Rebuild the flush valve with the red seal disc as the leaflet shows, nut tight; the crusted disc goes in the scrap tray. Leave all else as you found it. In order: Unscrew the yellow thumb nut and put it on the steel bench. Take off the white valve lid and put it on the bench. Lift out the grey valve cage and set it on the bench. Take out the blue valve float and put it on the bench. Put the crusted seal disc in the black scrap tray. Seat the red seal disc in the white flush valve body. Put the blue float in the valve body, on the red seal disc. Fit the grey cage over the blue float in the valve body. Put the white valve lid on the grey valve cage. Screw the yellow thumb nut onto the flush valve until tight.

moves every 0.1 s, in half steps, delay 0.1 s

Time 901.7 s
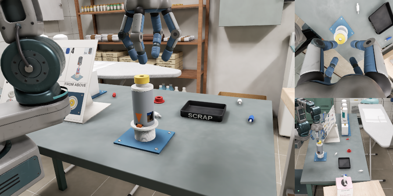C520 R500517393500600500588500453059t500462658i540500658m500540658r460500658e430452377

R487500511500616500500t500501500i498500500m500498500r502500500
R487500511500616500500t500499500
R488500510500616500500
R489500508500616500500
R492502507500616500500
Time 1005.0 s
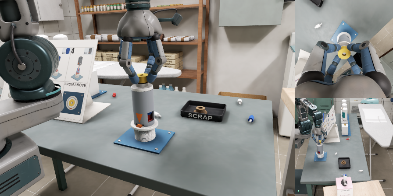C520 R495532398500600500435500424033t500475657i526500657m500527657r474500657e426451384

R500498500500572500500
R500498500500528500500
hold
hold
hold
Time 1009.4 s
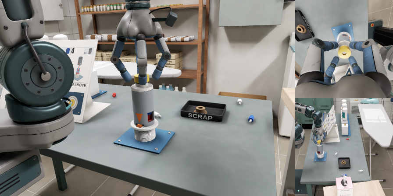C520 R495531398500600500402500481052t500464657i535500658m500536658r464500657e442451351

R500500500500428500500
R500500500500472500500
hold
hold
hold
hold
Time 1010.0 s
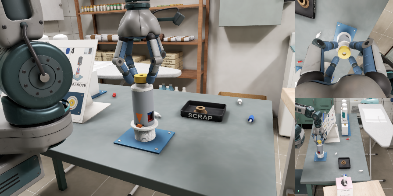C520 R495532398500600500419500441052t500464657i535500658m500536658r464500657e444451349

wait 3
R500500500500502500500t500511500i487500500m500488500r511500500
hold
R500500500500502500500t500512500i487500499m500487500r512500500
Rt500508500i499500499m500497500r512500500
Rt500510495i481500491m500482492r516500493
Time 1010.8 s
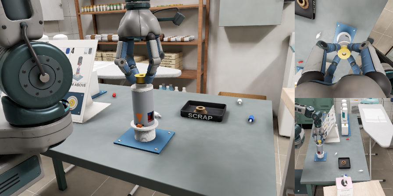C520 R495531398500600500418500442035t500474658i527500659m500528659r473500658e444451349

R500502500500508500500t500521488i464500479m500466479r531500481
R500502500500548500500t500525484i458500473m500460473r536500474
R500500500500592500500t500520489i466500480m500467480r530500481
R500500500500614500500t500521488i464500478m500466479r531500480
R499500502500618500500t500523487i461500475m500462476r535500478
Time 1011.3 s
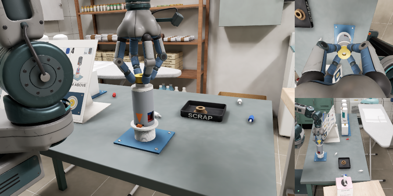C520 R495532398500600500404500472032t500475657i526500658m500526658r475500657e443451351

R499500502500620500500t500526485i457500471m500459472r539500474
R499500502500620500500t500527484i456500469m500457470r540500472
R499500502501618498500
R499500502501618498500
R499500502500620500500
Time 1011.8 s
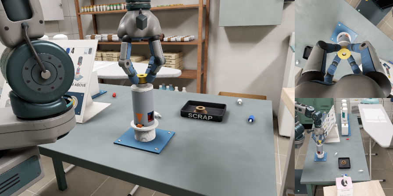C520 R495532397500600500430500572031t500475656i526500658m500526658r475500657e439452355

R501500503500620500500
R501500503498618499500
R500500504498618499500
R501500503500618500500
R501500503500618500500
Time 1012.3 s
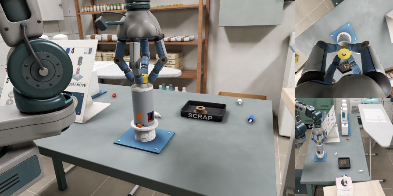C520 R495532397500600500531500595031t500475656i526500658m500526657r475500657e434452361

R501500503498620499500
R501500503498620499500
R501500503500618500500
R503500504500618500500
R503500504500620500500
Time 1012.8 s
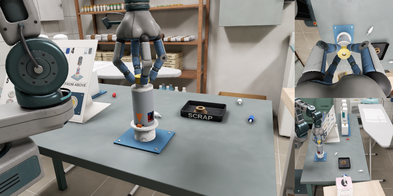C520 R495532397500600500598500518031t500475656i526500658m500526657r475500657e430452369

R503500504500620500500
R502500501500618500500
R502500501500618500500e496498520
R502500501500620500500
R502500501500620500500
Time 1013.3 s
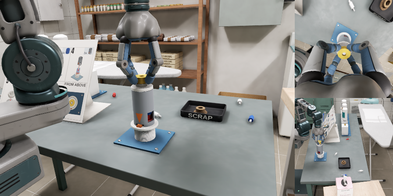C520 R495532398500600500562500422031t500475656i526500658m500526657r475500657e427452376

R502500501500620500500
R502500501500618500500
R502500501502618501500
R502500501502614501500t500526485m501457470r540500471
R500498500500592500500m501457470
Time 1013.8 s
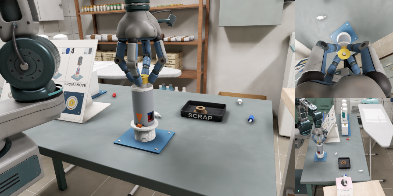C520 R495532398500600500460500408031t500475656i526500658m500526657r475500657e426451383

R500498500500568500500m501457470
R500498500500556500500t500524487i459501473m501460473r538501475
R500498500500550500500t500525486i458501472m501459472r539501474
R500498500501532498500t500526485i456501470m501457470r540501472
Rm502457469r540501471
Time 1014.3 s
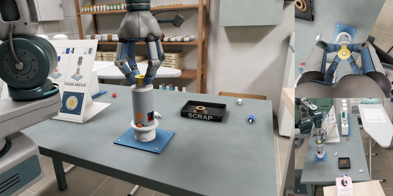C520 R495533398500600499413499450031t500475656i526500658m500526657r475500657e426451386

Rm502457469
R500498500500504500500m502457469
Rm502457469r540501471
Rm502457469r540501471
Rt500514494i476500488m501476488r522500489
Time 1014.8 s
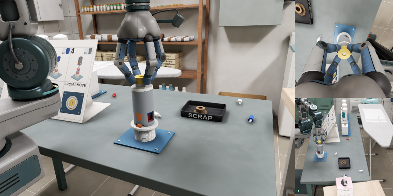C520 R495533398500600499411500454031t500475656i526500658m500526657r475500657e426451386

R500498500502502501500t500499500i499500500m500499500r499500500
R500498500502500501500t500498500i502500500m500502500r498500500
Rt500496500i504500500m500504500r496500500
Rt500490500i511500499m500510499r491500500
Rt500487500i513500499m500512499r488500500
R500490500500498500500t500491501i509500500m500508500r491500500
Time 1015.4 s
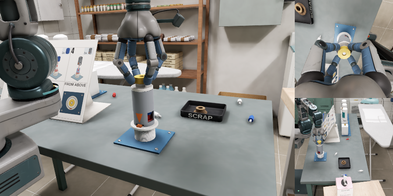C520 R495532398500600500411500454043t500469657i531500658m500532658r469500657e426451386

R500468500500490500500i504500500
R495444497500478500500
R484426492500468500500
R468424483500460500500
R449436473500458500500
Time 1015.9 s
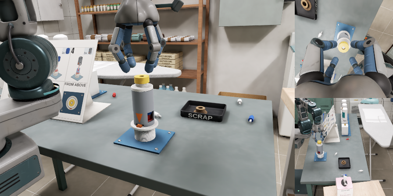C520 R493522397500600500419500442060t500460658i540500658m500540658r461500657e422451385

R443456470500464500500e447516481
R452474475499476502500e458514485
R470488484499486502500e477510492
Re492504498
R496500500
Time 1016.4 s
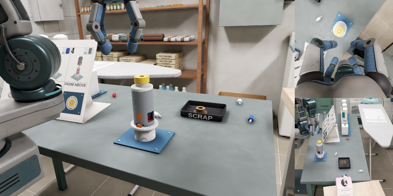C520 R482511391501600500437501422060t500460658i540500658m500540658r461500657e411455381

hold
hold
hold
hold
hold
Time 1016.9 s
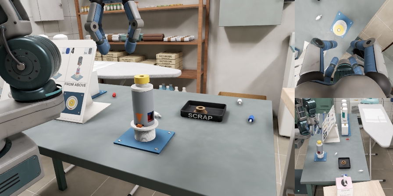C520 R481511391500600500438500422060t500460658i540500658m500540658r461500657e410455381

hold
hold
hold
hold
hold
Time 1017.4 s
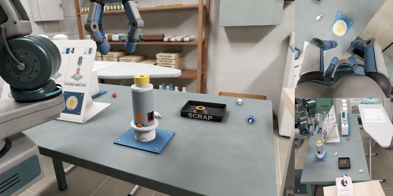C520 R481511391500600500438500422060t500460658i540500658m500540658r461500657e410455381

done
